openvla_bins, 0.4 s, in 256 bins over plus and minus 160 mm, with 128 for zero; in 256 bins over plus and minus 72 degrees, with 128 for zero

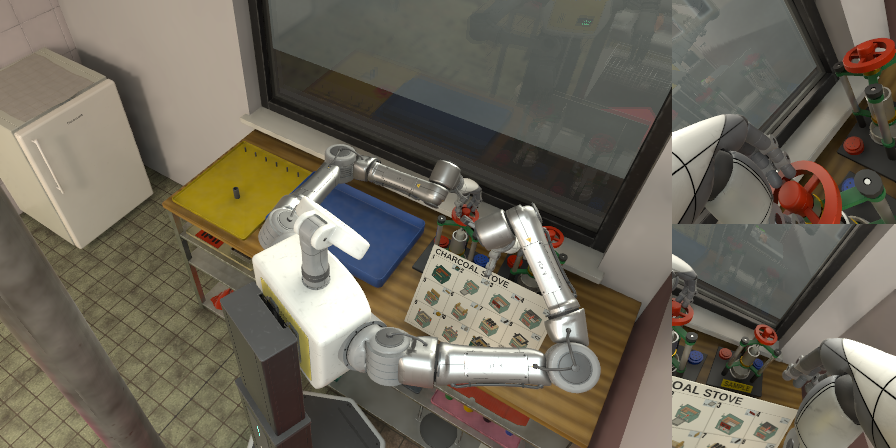R 445 97 1468, 1 68 74, 82 -43 39, 104, tips 9 -10 133, 25 112 135, 6 113 135, -11 113 131. L 435 -48 1838, 3 68 73, -83 43 -36, 36, tips 14 -23 134, 26 -76 136, 6 -76 135, -11 -45 65. Base. Camera 2407, -1 -67 -74

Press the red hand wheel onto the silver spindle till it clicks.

128 128 128 128 128 128 255 128 128 128 128 128 128 128 128 128 128 128 128 128 125 123 128 128 128 89 128 127 128 127 128 127 129 128 128 128 129 131 128 128 128
